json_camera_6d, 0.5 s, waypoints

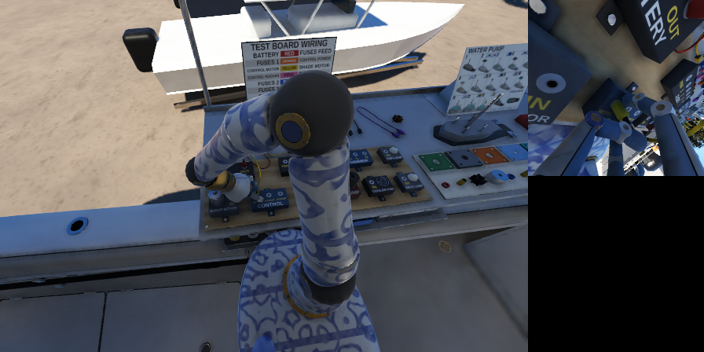R -31 68 680, 49 32 81, 78 -58 -24, 29, tips 0 29 101, 17 9 146, -17 9 146. Base. Head -8 55. Camera 649, 0 -58 -82
{"arm": {"position": [-0.031, 0.068, 0.680], "rotation": [-0.397, -0.748, 0.532, 0.779, -0.581, -0.236], "gripper": 0.029, "thumb": [0.000, 0.029, 0.101], "index": [0.017, 0.009, 0.146], "middle": [-0.017, 0.009, 0.146]}, "base": [0.000, 0.000, 0.000], "head": [-0.141, 0.958]}

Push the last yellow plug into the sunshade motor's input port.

{"arm": {"position": [-0.030, 0.003, 0.636], "rotation": [-0.513, -0.702, 0.495, 0.759, -0.640, -0.121], "gripper": 0.028, "thumb": [0.000, 0.028, 0.102], "index": [0.016, 0.009, 0.146], "middle": [-0.016, 0.009, 0.146]}, "base": [0.000, 0.000, 0.000], "head": [-0.141, 0.955]}
